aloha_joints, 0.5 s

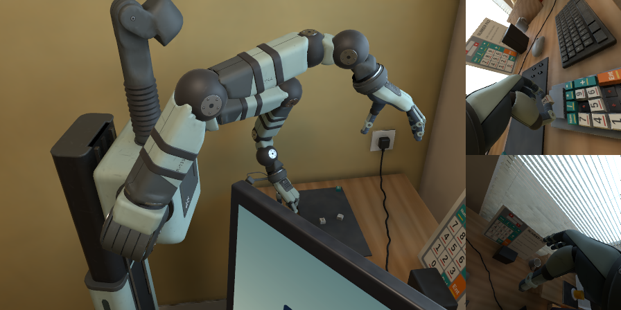R joints 155 -15 33 59 39 -54 -4, 562 15 565, 0 0 -100, 100 0 0, 81, tips 13 -10 103, 18 89 104, 3 90 105, -11 90 102. L joints 99 26 -34 114 -69 18 -88, 340 329 51, 1 1 -100, -78 63 0, 6, tips 15 -25 91, 15 -51 92, 6 -37 53, -8 -36 47. Torso joints 737. Base. Camera 402 -822 1065, -16 81 -56, 99 16 -6
[1.736, 0.459, -0.597, 1.983, -1.196, 0.315, -1.540, 0.08, 0.015, -0.025, 0.091, 0.015, -0.051, 0.092, 0.006, -0.037, 0.053, -0.008, -0.036, 0.047, 2.712, -0.258, 0.571, 1.038, 0.681, -0.935, -0.078, 1.00, 0.013, -0.010, 0.103, 0.018, 0.089, 0.104, 0.003, 0.090, 0.105, -0.011, 0.090, 0.102, 0.737, 0.000, 0.000, 0.000]

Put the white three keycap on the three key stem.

[1.670, 0.445, -0.611, 2.043, -1.177, 0.007, -2.109, 0.00, 0.015, -0.032, 0.088, 0.016, -0.044, 0.089, 0.006, -0.037, 0.053, -0.008, -0.036, 0.047, 2.711, -0.259, 0.569, 1.034, 0.681, -0.937, -0.079, 1.00, 0.013, -0.010, 0.103, 0.018, 0.089, 0.104, 0.003, 0.090, 0.105, -0.011, 0.090, 0.102, 0.736, 0.000, 0.000, 0.000]
